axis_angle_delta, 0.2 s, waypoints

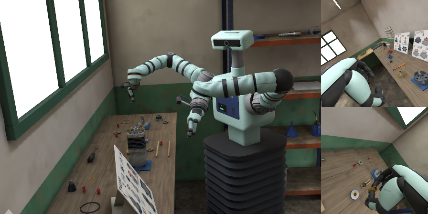R 378 -522 312, 0 -1 -100, -21 -98 1, 1, tips 15 28 90, 16 47 92, 6 36 58. L 550 405 412, 41 11 -91, -44 -85 -30, 13, tips 14 -21 91, 14 -57 91, 6 -36 62. Base. Camera 1156 1449 886, -42 -86 -28, -89 46 -7

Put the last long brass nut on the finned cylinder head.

right position: 0.0 -0.1 -0.1; rotation: 1.00 -0.01 -0.03 0.1; gripper: 0.0; thumb: 0.0 0.2 -0.1; index: 0.0 -0.3 -0.1; middle: 0.0 0.0 0.0
left position: 0.0 -0.1 0.0; rotation: 0.99 0.16 0.00 0.1; gripper: 1.3; thumb: 0.0 0.0 0.0; index: 0.0 0.0 0.0; middle: 0.0 0.0 0.0
base: 2.2 4.8 0.0
